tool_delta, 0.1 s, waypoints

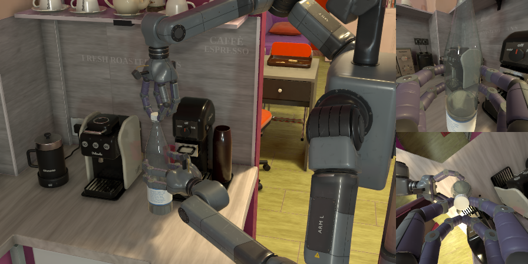R -118 559 1414, 0 100 0, -66 0 75, 24, tips 22 -22 175, 22 21 175, -22 6 174, -22 -6 174. L -131 727 1395, -62 0 78, 78 0 62, 70, tips 22 45 175, 22 -45 176, -22 -44 176, -22 45 176. Camera 952, 0 40 91, 100 1 0

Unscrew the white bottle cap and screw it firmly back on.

R500491501500500545486t500529486i500457476m500461473r500539473 L501500500500499500486t500481497i500529493m500530492r500472495
